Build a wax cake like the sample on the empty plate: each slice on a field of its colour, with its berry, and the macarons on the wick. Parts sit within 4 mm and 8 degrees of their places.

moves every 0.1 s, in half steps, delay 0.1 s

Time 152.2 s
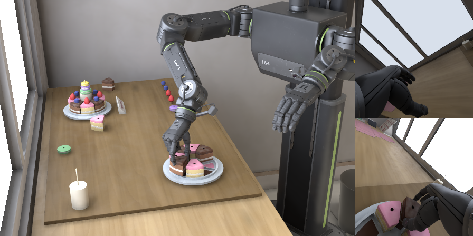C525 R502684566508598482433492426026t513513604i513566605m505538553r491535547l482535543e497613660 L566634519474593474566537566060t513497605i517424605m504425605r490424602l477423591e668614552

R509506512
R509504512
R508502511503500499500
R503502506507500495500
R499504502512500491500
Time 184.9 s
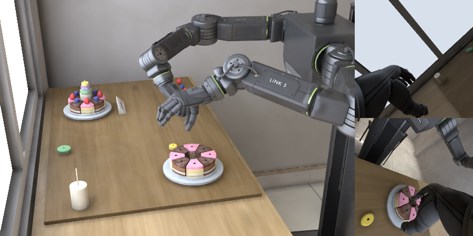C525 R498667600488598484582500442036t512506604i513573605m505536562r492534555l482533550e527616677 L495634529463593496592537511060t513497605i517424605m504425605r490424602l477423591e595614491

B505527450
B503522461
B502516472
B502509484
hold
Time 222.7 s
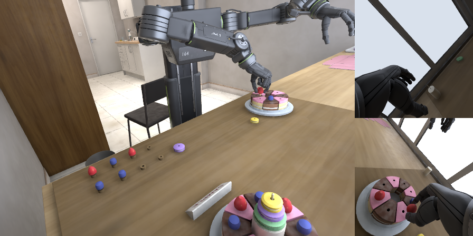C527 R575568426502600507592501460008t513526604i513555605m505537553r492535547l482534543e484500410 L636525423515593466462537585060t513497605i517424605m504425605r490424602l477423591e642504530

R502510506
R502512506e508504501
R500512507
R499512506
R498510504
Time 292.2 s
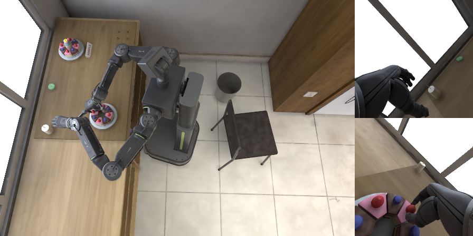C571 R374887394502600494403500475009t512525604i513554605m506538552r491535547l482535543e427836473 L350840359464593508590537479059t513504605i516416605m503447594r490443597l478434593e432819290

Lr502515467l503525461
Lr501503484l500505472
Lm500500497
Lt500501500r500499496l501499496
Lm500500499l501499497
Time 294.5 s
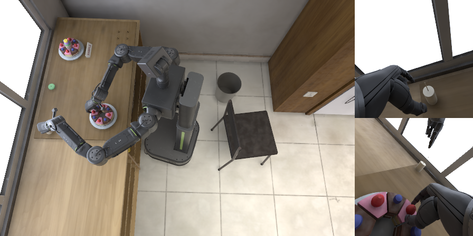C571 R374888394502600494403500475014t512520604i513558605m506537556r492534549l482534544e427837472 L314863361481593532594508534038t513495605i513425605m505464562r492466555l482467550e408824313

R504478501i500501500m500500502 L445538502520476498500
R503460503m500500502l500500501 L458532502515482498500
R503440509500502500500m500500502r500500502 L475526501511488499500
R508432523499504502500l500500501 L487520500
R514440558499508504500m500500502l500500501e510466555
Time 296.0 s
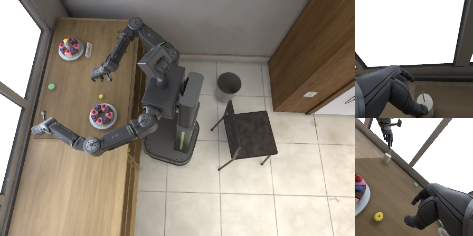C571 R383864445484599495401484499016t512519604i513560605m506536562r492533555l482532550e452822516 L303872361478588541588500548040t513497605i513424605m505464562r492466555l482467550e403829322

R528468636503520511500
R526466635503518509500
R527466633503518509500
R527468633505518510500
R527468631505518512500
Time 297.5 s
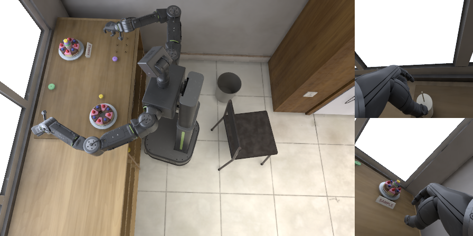C571 R395847517465593511412463530016t512519604i513560605m506536562r492533555l482532550e502821534 L303872361478589541588500548040t513497605i513424605m505464562r492466555l482467550e403829322

R502498501502500501500
hold
hold
L505506497502498501500
L505518497
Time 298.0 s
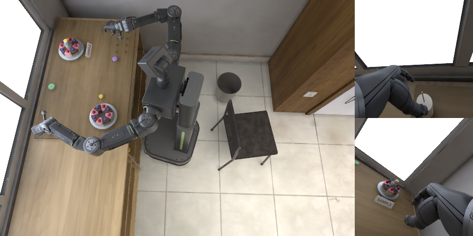C571 R395847518465593512412463530016t512519604i513560605m506536562r492533555l482532550e502821534 L303872361478589541588500548040t513497605i513424605m505464562r492466555l482467550e403829322

L504536499
L500552506
L497566511
L493572515t500498500i500504500
L494562513t500493500i500509500
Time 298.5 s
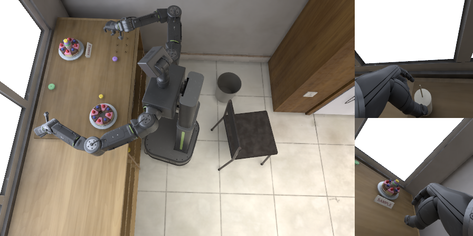C571 R395847518465593512412463530016t512519604i513560605m506536562r492533555l482532550e502821534 L303882362477588541587500549040t513497605i513425605m505464562r492466555l482467550e402834325

L497544510t500489500i500513500
L501522504t500490500i500505500
Lt499500500
Lt500498500i500505500m500500499
Lt500493499i501512498m500500497r500500498l501500498
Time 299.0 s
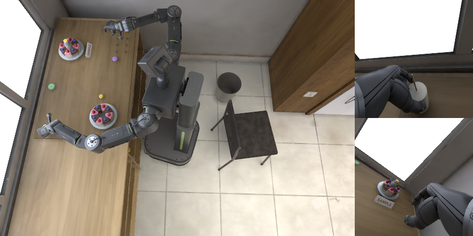C571 R396847518465593512412463530016t512519604i513560605m506536562r492533555l482532550e502821534 L302889364477588541587500549029t513490605i513433605m505464562r492466555l482467550e401837328

Lt501488499i501515498
Li501513498m500500497r500500497
Lt500484497i501515497m500500497l500500498
Li501515497r500500498
Lm500500497r500500498l500500498
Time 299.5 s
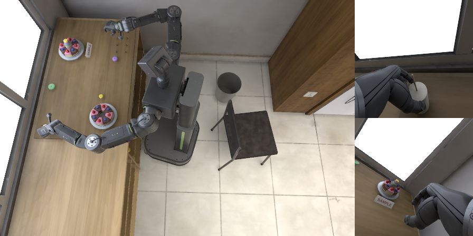C571 R395847518465593512412463530016t512519604i513560605m506536562r492533555l482532550e502821534 L302889364477588541587500549027t512489604i512436605m505463557r492466552l482467547e401837328

L502496501t501484498r500500498l501499498
L508484502500502500500
L521468506500508500500m500500498r500500498l500500498
L556458515500520500500e522474442
L591454525500532500500e537472417
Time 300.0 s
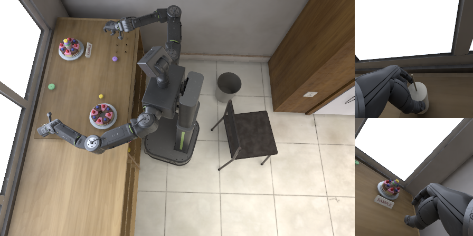C571 R395847518465593512412463530016t512519604i513560605m506536562r492533555l482532550e502821534 L305885365479588542589500545027t512489604i512436605m505463554r492466549l482467544e403835324

L617456533500542500500m500499499r500499499l500499499e546472409
L628458539500546500500e551476415
L632460542501548498500e549480427
L631462544501550498500m500499499r499499499l500499499e549478435
L633462544501550498500
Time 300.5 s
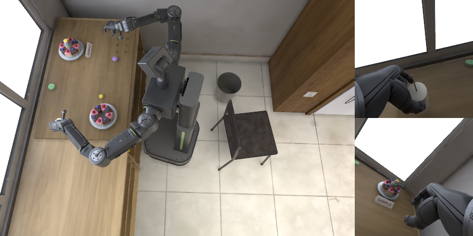C571 R395847518465593512412463530016t512519604i513560605m506536562r492533555l482532550e502821534 L331877374493589546599501515027t512489605i512436605m505462553r492465548l482466543e413830306

L633462542501550498500
L633460544501550498500
L631460544501550498500
L631462544501550498500
L631466544501550498500
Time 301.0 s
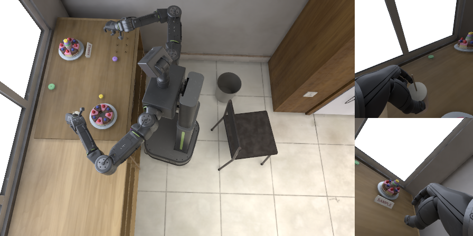C571 R395847518465593512412463530016t512519604i513560605m506536562r492533555l482532550e502821534 L359869383509589545598500479027t512489605i512436605m505462552r491465547l482465543e422826296

L629476543501550498500
L619492540501546498500
L597518531501538498500
L572536524502528499500
L546542514502518499500
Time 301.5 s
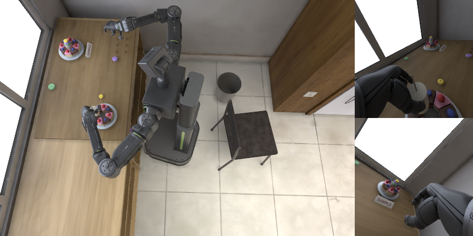C571 R395847518465593512412463530016t512519604i513560605m506536562r492533555l482532550e502821534 L383869391523589540587500451027t512489605i512436605m505462552r491465547l482465543e426826293

L525534507
Le498500501
hold
L502500499
hold
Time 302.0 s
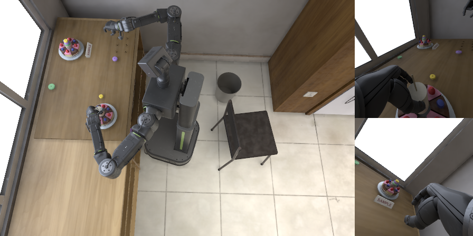C571 R395847518465593512412463530016t512519604i513560605m506536562r492533555l482532550e502821534 L386874392525588540585500448027t512489605i512436605m505462552r491465547l482465543e426827293

L502500499
hold
L502502499499502498500
L504506499
L502510499
L502512499
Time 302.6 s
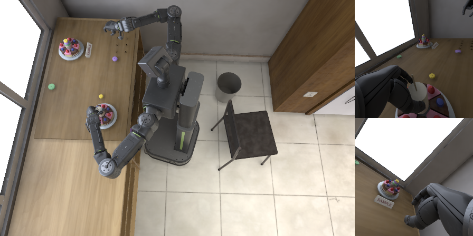C571 R395847518465593512412463530016t512519604i513560605m506536562r492533555l482532550e502821534 L386875391526588539585499447027t512489605i512436605m505462552r491465547l482465543e426827294

L502512499
L502512499
L502512499
hold
hold
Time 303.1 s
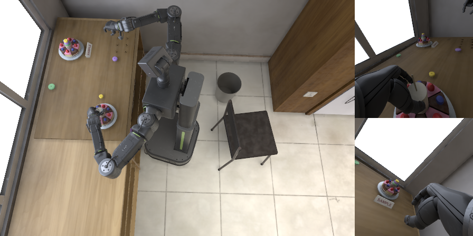C571 R395847518465593512412463530016t512519604i513560605m506536562r492533555l482532550e502821534 L386878391526588539585499447027t512489605i512436605m505462552r491465547l482465543e426828294

hold
L502510501
L502524501
L501536498
L501536498
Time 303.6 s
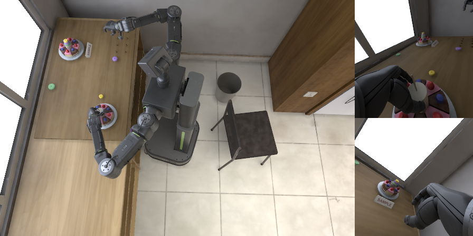C571 R395847518465593512412463530016t512519604i513560605m506536562r492533555l482532550e502821534 L386881391526588539585499447027t512489605i512436605m505462552r491465547l482465543e426829294

L502530499
L502522499t500488498i502512498r500499499
L502512499t500496500i501504500r500499500
Lt500501500i500499500r500501500
Li499499500r500501500
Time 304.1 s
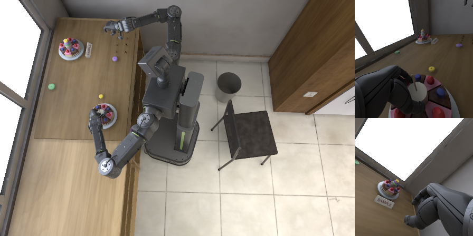C571 R395847518465593512412463530016t512519604i513560605m506536562r492533555l482532550e502821534 L386886391526588539585499447029t512490605i513435605m505462552r491464547l482465543e425831295

Lt501502500i500498500
Li500498500
Lt500505500i500494500m500501501r500500501l500500501
Lt500504500m500501505r500502502l500501503
Lt500502500i500496500m500502506r500501505
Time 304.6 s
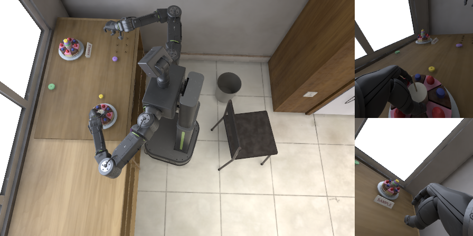C571 R395847518465593512412463530016t512519604i513560605m506536562r492533555l482532550e502821534 L386886391526588539585499447036t512494605i512429605m505463554r492466548l482465544e425831295

Lm500501506l501502505
Lm500500505r500500503l500500503
L502484501m500500504r500500502l500500503
L502462501r500500502
L502432501
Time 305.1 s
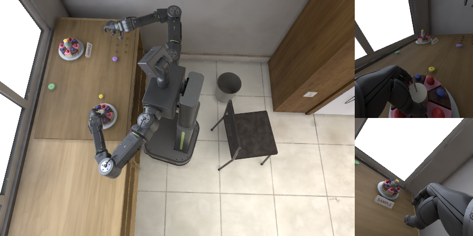C571 R395847518465593512412463530016t512519604i513560605m506536562r492533555l482532550e502821534 L386885391526588539585499447036t512495605i512428605m505464562r492467553l482466548e425831295

L502410499r500500502
L502406499l501500501
L502418499
L502440499
L502460501l500501501
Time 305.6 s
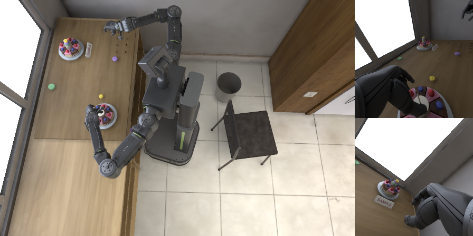C571 R395847518465593512412463530016t512519604i513560605m506536562r492533555l482532550e502821534 L386866391526588539585499447036t512495605i512428605m505464562r492467555l482466550e427826293

hold
L502492501
hold
hold
B500499503
B500497510
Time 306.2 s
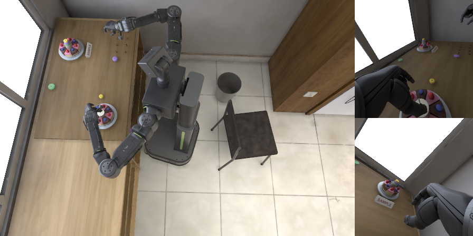C571 R395847517465593512412463530016t512519604i513560605m506536562r492533555l482532550e502821534 L386864391526588539585499447036t512495605i512428605m505464562r492467555l482467550e427825293

B499494522
B499491534
L502498499 B499487545
B499484554
B498482563
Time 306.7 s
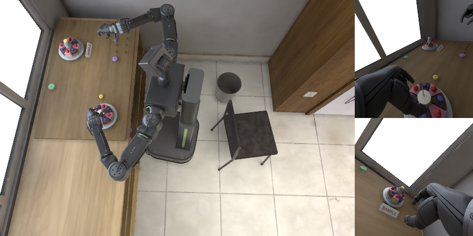C571 R383847507464593507409463518016t512519604i513560605m506536562r492533555l482532550e486821537 L390864381521588542591499459036t512495605i512428605m505464562r492467555l482467550e443825289

B498480570
B499479576
B499478580
B499477582
B498477582
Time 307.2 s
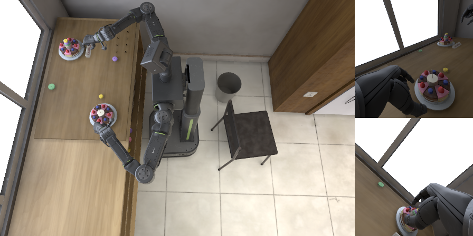C571 R361847481463593497407463493016t512519604i513560605m506536562r492533555l482532550e453821538 L403864362508588546599499485036t512495605i512428605m505464562r492467555l482467550e479825288

B499477580
B499479576
B499480571
B498482564
B498484556
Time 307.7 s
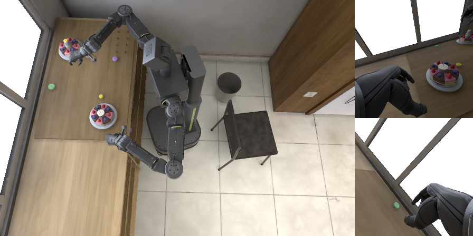C571 R348847451465593487413463468016t512519604i513560605m506536562r492533555l482532550e421821530 L420864347496588547599499512036t512495605i512428605m505464562r492467555l482467550e513825296

B499487546
B499490535
B499494523
B500497512
hold
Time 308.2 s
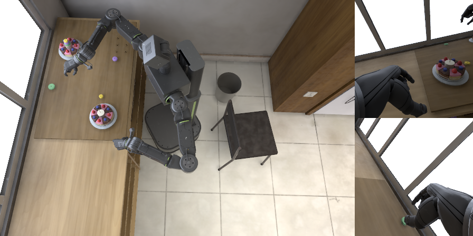C571 R345847437467593483417463458016t512519604i513560605m506536562r492533555l482532550e408821524 L428864342490588546597499523036t512495605i512428605m505464562r492467555l482467550e527825302

hold
hold
hold
R493500504497504497500t501495500i500504500 L503494490495498503500
R479502506496510493500t501490500i500510500 L501490475491494503500
R460512509489520486500t500486500i500514500 L502480452483488507500
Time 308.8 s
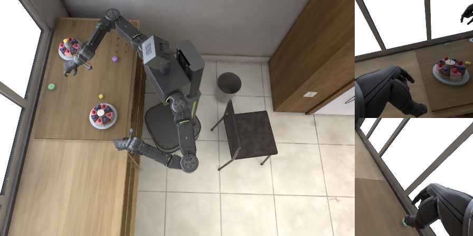C571 R344847438467593483416463460019t513517604i513562605m506536562r492533555l482532550e408821524 L428863341489589545597500524036t512495605i512428605m505464562r492467555l482467550e528825302

R442524512486528483500t500489500 L499472433476482510500
R430542517481534480500 L500466416471478512500
R425558519479538479500 L500464410467476513500
R423570519477538480500 L500464408465474512500
R423576519476538482500 L500464410466474511500
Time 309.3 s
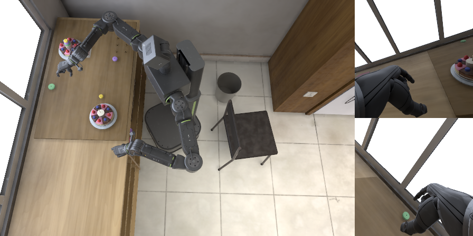C571 R331855440477595478405473483038t513504604i513574605m506536562r492533555l482532550e403823518 L428858325478594525593512536036t512495605i512428605m505464562r492467555l482467550e533823303

R423576521475538484500 L500464410464474510500
R425578521475538486500 L500466410464476508500
R425576519472540488500 L499468414467476507500
R427578520472540488500 L498470422469478505500
R425578519472538489500e475528451 L499474435474482505500
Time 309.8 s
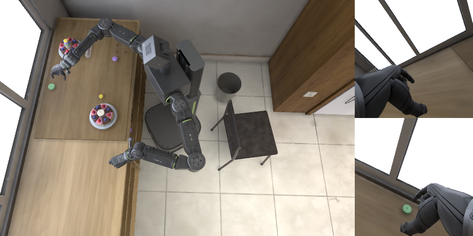C571 R314872444480592466402485515038t513504604i513574605m506536562r492533555l482532550e397829510 L427850304469595496584529547036t512495605i512428605m505464562r492467555l482467550e534822304

R427578522471538491500 L499480448478486504500
R429574520472538496500 L501486463484490504500
R434570520473536498500 L501490475489492503500
R443562516477530499500
R454552513481524501500
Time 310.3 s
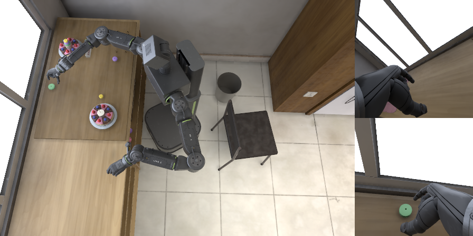C571 R299888447475585453410496542038t513504604i513574605m506536562r492533555l482532550e392836498 L426847294468593480578537550036t512495605i512428605m505464562r492467555l482467550e534822303

R470540508487518500500
R484528506
R495516503498506501500
hold
hold
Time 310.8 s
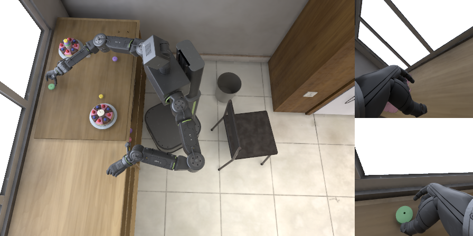C571 R293895449470581450414500551038t513504604i513574605m506536562r492533555l482532550e391840493 L426847294468593480578538550036t512495605i512428605m505464562r492467555l482467550e534822303

hold
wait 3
R502498499
hold
hold
hold
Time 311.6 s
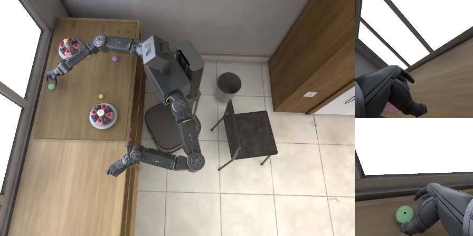C571 R293895448469581450414500552038t513504604i513574605m506536562r492533555l482532550e391840493 L426847294468593480578538550036t512495605i512428605m505464562r492467555l482467550e534822303

R500508494498500499500
R496518486
R494528484
R494530484t500504500i500497500
R497524491t500509500i500491500
R498516493t500513500i500488500
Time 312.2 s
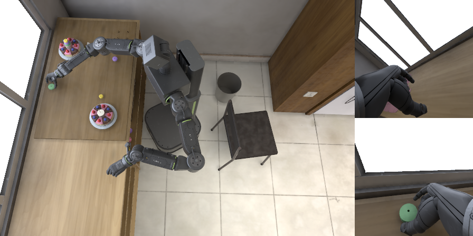C571 R292900446470581449414501552036t513506604i513573605m506536562r492533555l482532550e390843487 L426847294468593480578538550036t512495605i512428605m505464562r492467555l482467550e534822303

Rt500502500i500498500
Rt500506500i500495500m500500499r500500499l500500499
Rt500509499i501490499m500500497r500500497l500500498 L502498501
Rt501512498i501488498l501500498
Rt501513498i502487498m500500497l501500498
Rm500500497r500500498l501501498
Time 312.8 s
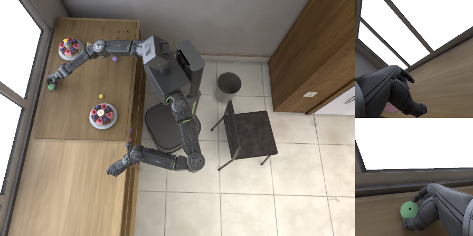C571 R291901445470581449414500552024t513514604i513565605m506536560r492533553l483533548e390844486 L426847294468593480578538550036t512495605i512428605m505464562r492467555l482467550e534822303

Ri501488498r500500498
Rm500500497r500500498l500500498
Rt501513498r500500498l500500498
R504496501500498500500
R509484498m500500498r500500498l500500498
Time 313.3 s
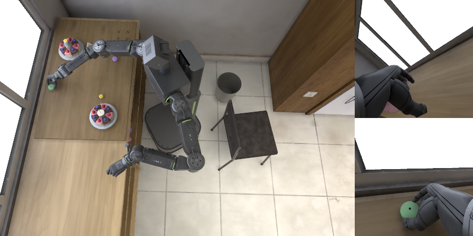C571 R291901445470581449414500552024t513514604i513564605m506536556r492533550l482533545e390844486 L426847294468593480578538550036t512495605i512428605m505464562r492467555l482467550e534822303

R519470493500494500500
R547456476500486500500e505472552
R575450458500474500500m500501499r500501499l500501499e513468569
R600448446500466500500e517468574
R610450441500464500500e523474570
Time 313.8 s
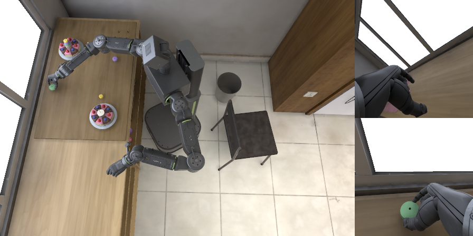C571 R299894440475581447410500543024t513514604i512564605m506537554r492534548l482534543e392839497 L426847294468593480578538550036t512495605i512428605m505464562r492467555l482467550e534822304

R613450438498462499500e520472558
R613450436498462499500m500501499r499501499l500501500
R613450436499460498500
R613450436501460498500
R613450436501462498500
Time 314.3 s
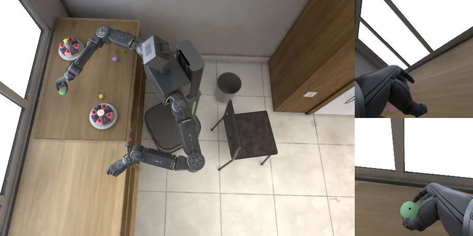C571 R323884427489581442402500518025t513514604i512564605m506538552r491535547l482535543e397834508 L426847294468593480578538550036t512495605i512428605m505464562r492467555l482467550e534823303

R613450438500462500500
R613450436498462499500
R613450436498460499500e501482504
R613450436499460498500e498480501
R613450436501460498500e492482491
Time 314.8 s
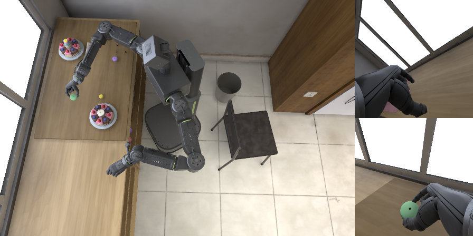C571 R348873413505581441400500490025t513514604i512564605m506538552r491535547l482535543e398830511 L426846294468593480578538550036t512495605i512428605m505464562r492467555l482467550e534822303

R613450436501462498500e489486486
R611452435500462500500e485488475
R609458437498462499500e483490472
R603470441498464499500e483496468
R588490449499470498500e483498468
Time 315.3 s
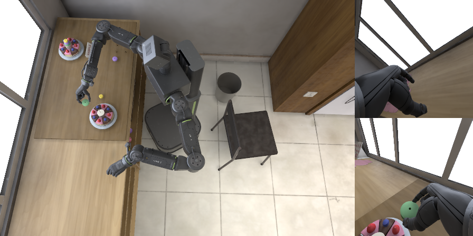C571 R369864401520581445406500466025t513514604i512564605m506538552r491535547l482535543e396828508 L426847294468593480578538550036t512495605i512428605m505464562r492467555l482467550e534823303

R568510462501476498500e486508471
R545522476e491512483
R524522489500492500500
R511516497
R504508501498498499500
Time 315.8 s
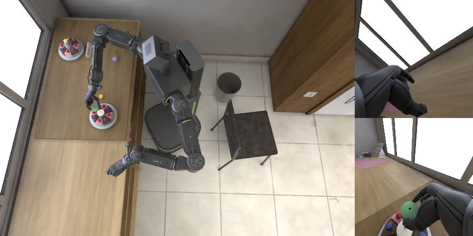C571 R383866393529581449413500451025t513514604i512564605m506538552r491535547l482535543e393830502 L426847294468593480578538550036t512495605i512428605m505464562r492467555l482467550e534822303

hold
hold
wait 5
R499498502
hold
hold
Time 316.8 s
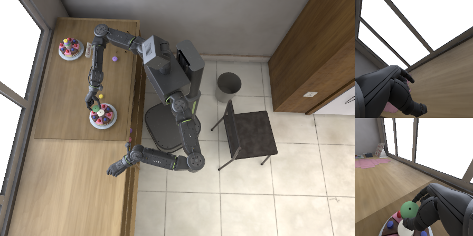C571 R383867393529581449413501451025t513514604i512564605m506538552r491535547l482535543e393830503 L426847294468593480578538550036t512495605i512428605m505464562r492467555l482467550e534822303

hold
hold
R508500502
R512502502
R514504502
R514504502
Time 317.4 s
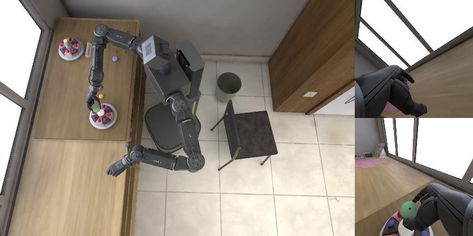C571 R384867393529581449413500451025t513514604i512564605m506538552r491535547l482535543e393830503 L426847294468593480578538550036t512495605i512428605m505464562r492467555l482467550e534822303

R514504502
R512506502499502502500
R508508502
R504512501
R501514502
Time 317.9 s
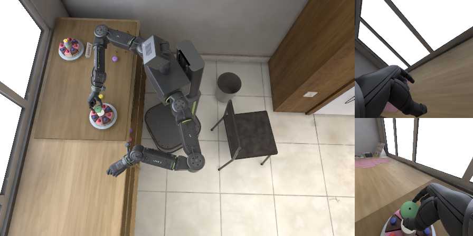C571 R386868393528581448412500452025t513514604i512564605m506538552r491535547l482535543e393831503 L426847294468593480578538550036t512495605i512428605m505464562r492467555l482467550e534822303

R501514502
hold
R501504502
hold
R502500501
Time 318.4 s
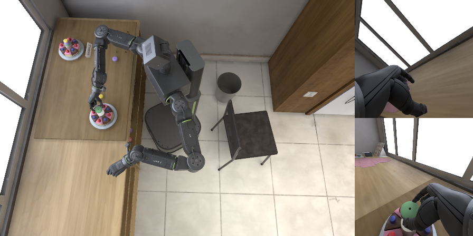C571 R386871393528581448412500452025t513514604i512564605m506538552r491535547l482535543e394832503 L426847294468593480578538550036t512495605i512428605m505464562r492467555l482467550e534822303

hold
hold
R501508502
R501520502
R501532502
R502538501
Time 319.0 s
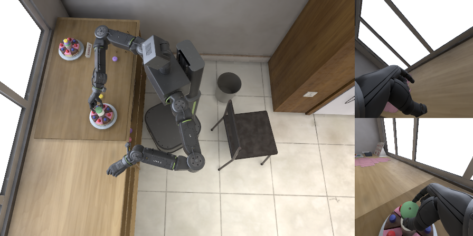C571 R386874393528581448412500452025t513514604i512564605m506538552r491535547l482535543e394834503 L426847294468593480578538550036t512495605i512428605m505464562r492467555l482467550e534822303

R502540501
R501536502
R501528502
R501518502t499511499i501490499r500501500
R502510501t500505500i501496500
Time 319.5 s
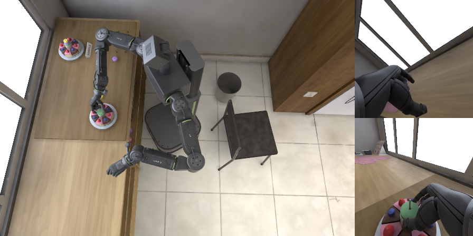C571 R386881393529581448412500452025t513514604i512565605m506538552r491535547l482535543e394837502 L426847294468593480578538550036t512495605i512428605m505464562r492467555l482467550e534822303

R502504501t500499500i500501500r500499500
Rr500499500
Rt501498500i500501500
Rt500498500i500502500
Rt500495500i500504500
